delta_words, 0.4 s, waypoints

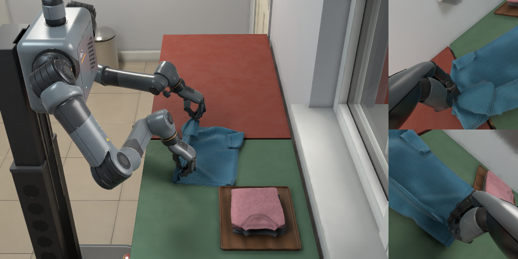R -63 1174 1412, -21 98 3, 97 22 -11, 0, tips 16 45 120, 24 57 124, 6 60 124, -13 54 121. L -17 1135 1683, 1 100 0, -100 1 -3, 0, tips 17 -47 120, 24 -54 124, 6 -57 124, -13 -52 121. Base. Camera 1224, -1 58 81, 100 1 0

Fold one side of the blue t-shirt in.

R right 7 down 4 near 1 tipleft 3t504516493i499487495m500494498r500501500 L right 20 down 6 near 5 ccw 4 tipright 3t503483492i499513495m500507497r500500500 B500500500
